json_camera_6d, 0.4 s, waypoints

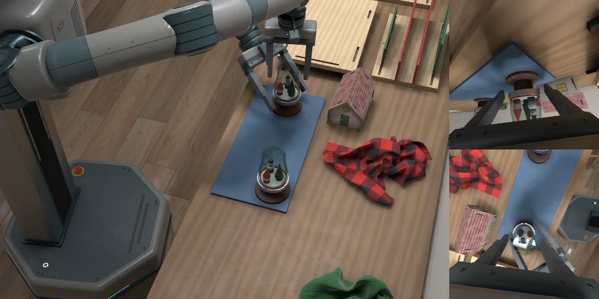R 171 -207 1747, 3 65 76, -99 -9 11, 85. L 175 -149 1814, 52 85 0, 79 -48 38, 107. Camera 1333, -3 -65 -76
{"right": {"position": [0.171, -0.207, 1.747], "rotation": [-0.138, 0.754, -0.642, -0.990, -0.086, 0.113], "gripper": 0.085}, "left": {"position": [0.175, -0.149, 1.814], "rotation": [-0.326, 0.199, 0.924, 0.789, -0.481, 0.382], "gripper": 0.107}}

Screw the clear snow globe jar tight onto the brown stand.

{"right": {"position": [0.171, -0.226, 1.727], "rotation": [-0.139, 0.754, -0.641, -0.990, -0.087, 0.113], "gripper": 0.085}, "left": {"position": [0.172, -0.154, 1.813], "rotation": [-0.328, 0.200, 0.923, 0.787, -0.483, 0.385], "gripper": 0.110}}
